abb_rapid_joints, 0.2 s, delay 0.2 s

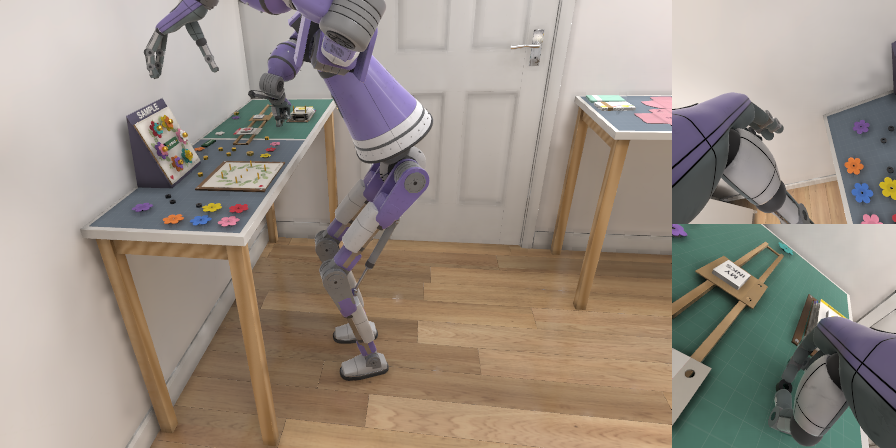R joints 80 96 -99 136 41 -94 161, 211 -457 810, -2 -4 -100, -29 -95 5, 3, tips 18 33 106, 19 59 108, 6 45 64, -10 42 57. L joints 45 106 17 123 101 -78 37, 399 325 1180, 0 0 -100, -100 0 0, 96, tips 15 12 123, 21 -106 124, 4 -106 125, -13 -107 122. Torso joints 411. Base. Camera 214 1371 1346, -9 -87 -48, -99 13 -5
T_ROB_R: MoveAbsJ [80.2,96.1,-99.0,135.8,41.2,-93.8,161.0], vmax, fine, tool0;
T_ROB_R: g_MoveTo 3.5;
T_ROB_R: Set_thumb [17.8,33.3,105.9];
T_ROB_R: Set_index [18.7,59.0,108.0];
T_ROB_R: Set_middle [6.4,44.7,64.3];
T_ROB_R: Set_ring [-9.9,42.3,56.8];
T_ROB_L: MoveAbsJ [44.6,106.3,16.5,123.4,100.6,-78.1,37.4], vmax, fine, tool0;
T_ROB_L: g_MoveTo 96.0;
T_ROB_L: Set_thumb [15.0,12.0,123.1];
T_ROB_L: Set_index [21.1,-105.7,124.2];
T_ROB_L: Set_middle [4.0,-106.2,125.3];
T_ROB_L: Set_ring [-12.5,-106.9,121.5];
Set_torso [410.9];
Set_base [0.0,0.0,0.0];

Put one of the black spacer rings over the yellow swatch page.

T_ROB_R: MoveAbsJ [89.7,106.5,-92.9,140.3,56.4,-102.2,158.9], vmax, fine, tool0;
T_ROB_R: g_MoveTo 0.0;
T_ROB_R: Set_thumb [18.3,35.2,104.5];
T_ROB_R: Set_index [19.3,55.2,106.3];
T_ROB_R: Set_middle [6.4,44.7,64.2];
T_ROB_R: Set_ring [-9.9,42.3,56.7];
T_ROB_L: MoveAbsJ [44.6,106.1,16.3,123.7,100.3,-78.1,37.6], vmax, fine, tool0;
Set_torso [412.4];
Set_base [-0.1,-0.1,0.0];
